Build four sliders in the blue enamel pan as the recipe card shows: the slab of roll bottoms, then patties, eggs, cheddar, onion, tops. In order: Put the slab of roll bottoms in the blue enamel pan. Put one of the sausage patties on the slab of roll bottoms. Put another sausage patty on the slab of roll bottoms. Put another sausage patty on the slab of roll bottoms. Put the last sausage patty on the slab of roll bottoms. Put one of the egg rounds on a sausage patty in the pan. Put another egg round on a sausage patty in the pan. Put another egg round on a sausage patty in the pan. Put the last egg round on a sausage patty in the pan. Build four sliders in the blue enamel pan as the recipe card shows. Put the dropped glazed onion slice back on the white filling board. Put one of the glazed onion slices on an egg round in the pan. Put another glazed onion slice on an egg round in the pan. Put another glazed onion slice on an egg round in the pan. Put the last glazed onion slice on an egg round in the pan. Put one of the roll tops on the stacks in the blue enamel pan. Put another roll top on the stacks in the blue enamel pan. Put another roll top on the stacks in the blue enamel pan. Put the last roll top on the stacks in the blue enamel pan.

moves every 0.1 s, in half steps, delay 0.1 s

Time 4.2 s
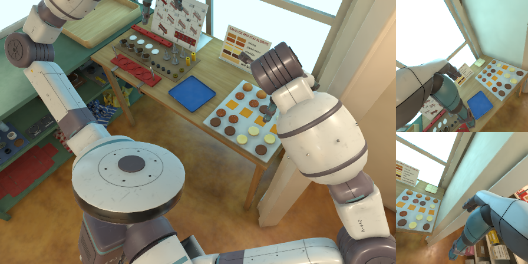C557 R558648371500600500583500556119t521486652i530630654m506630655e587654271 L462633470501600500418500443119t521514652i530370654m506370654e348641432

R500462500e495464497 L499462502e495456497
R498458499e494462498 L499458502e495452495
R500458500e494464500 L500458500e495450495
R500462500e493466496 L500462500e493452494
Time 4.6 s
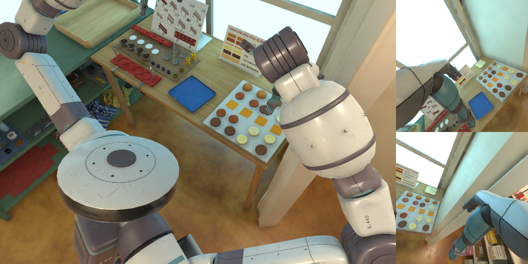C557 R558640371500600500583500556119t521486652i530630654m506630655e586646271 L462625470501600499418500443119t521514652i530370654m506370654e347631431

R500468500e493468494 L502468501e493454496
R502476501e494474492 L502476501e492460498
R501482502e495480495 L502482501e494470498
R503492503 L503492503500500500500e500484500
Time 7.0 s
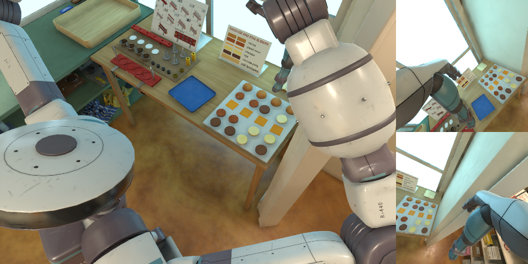C557 R559619371499600500583500556119t521486652i530630654m506630655e579628270 L463603471500600499418499443119t521514652i530370654m506370654e344600427

R484514531510490503500e502506499
R472524553515482506500e507528514
R461532570521476508500e508548525
R449532577528472510500e507558527
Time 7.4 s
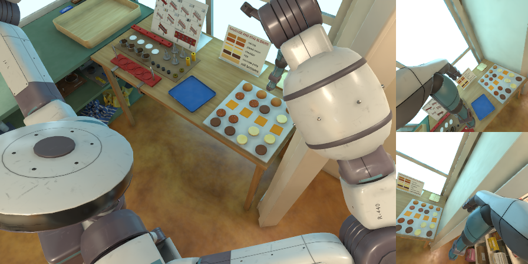C557 R555621378497600506578498562119t521486652i530630654m506630655e579630270 L463603470500600499418500443119t521514652i530370654m506370654e344601427

R438528577532470513500
R433528573535468515500
R427522572539468517500
R424516567544468520500
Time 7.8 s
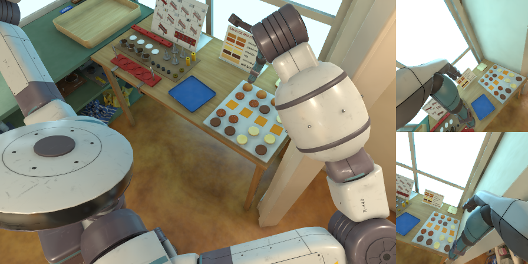C557 R542628395485596525564490576119t521486652i530630654m506630655e581644277 L462603470500600499418500443119t521514652i530370654m506370654e344601427

R422508560550468523500
R423496548553468526500
R429486535556470529500
R442478518558474532500e480638505
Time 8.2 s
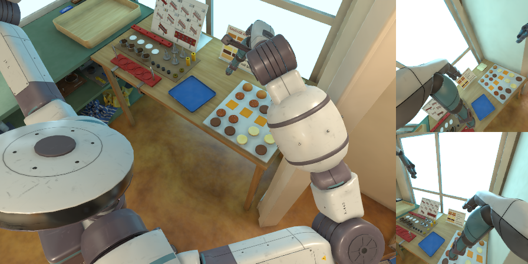C557 R525629409463579549548471583119t521486652i530630654m506630655e580666282 L463603471500600499418500443119t521514652i530370654m506370654e344601427

R454472502560478532500e471642501
R473466485561482535500e462648496
R489464470561486535500
R510468455563492535500
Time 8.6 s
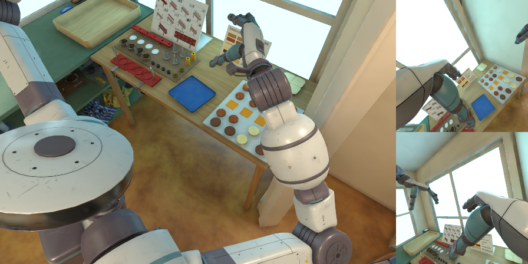C557 R514620410438538568545446571119t521486652i530630654m506630654e572702283 L463603470501600499418500443119t521514652i530370654m506370654e344601427

R524472440563496535500
R540482426562502533500
R551490416558506532500
R556504411553508528500
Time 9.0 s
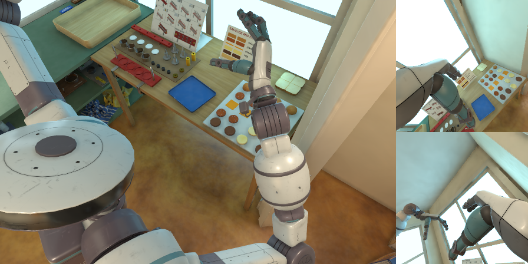C557 R518613399433496574557433547119t521486652i530630654m506630654e560726280 L463603470501600499418500443119t521514652i530370654m506370654e344601427

R557514410549512525500
R557522410544514522500
R553530410540516521500
R551534410537518518500
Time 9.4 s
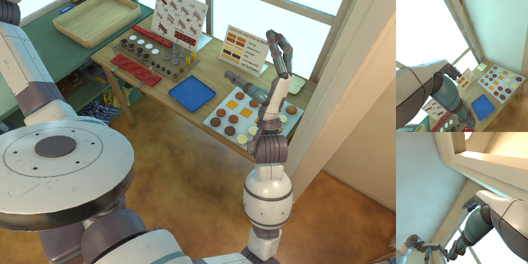C557 R531614379444459572572433518119t521486652i530630654m506630654e539750275 L463603470501600499418500443119t521514652i530370654m506370654e344601427

R546540411535518515500
R540544409532518513500
R537548408530520512500
R531550407528522512500
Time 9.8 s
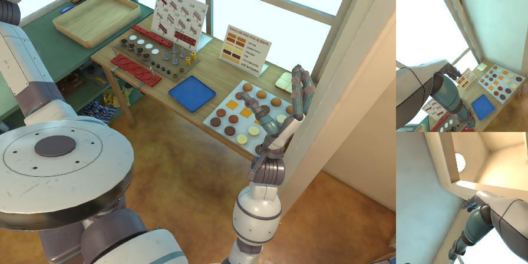C557 R542621360460437566580440492119t521486652i530630654m506630654e520764266 L462603470501600499418500443119t521514652i530370654m506370654e344601427

R526554410527522509500
R520556410525522509500
R514556408523524506500
R506558408521524506500
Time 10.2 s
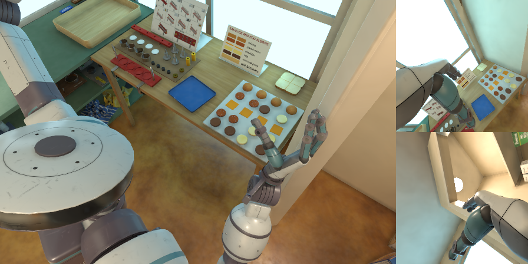C557 R549632340475423559580450468119t521486652i530630654m506630654e503772255 L463603470501600499418500443119t521514652i530370654m506370654e344601427

R501560409520524503500e428514436
R495560408518524503500e429510432
R487558408516526500500
R480560410515526500500
